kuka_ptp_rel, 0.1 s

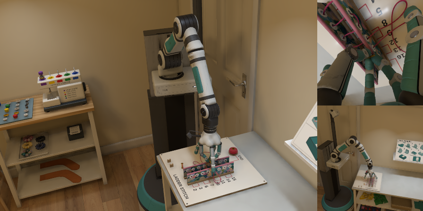R joints -14 40 109 -11 24 -81, 578 105 78, 13 -5 -99, -25 97 -8, 3, tips 0 -10 146, 89 -29 145, 7 7 146, -6 7 145, -91 -30 145. Torso joints 738. Base. Camera 1838 -166 1095, -88 4 -48, 9 99 -9

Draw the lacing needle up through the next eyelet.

GRIP(4.7)
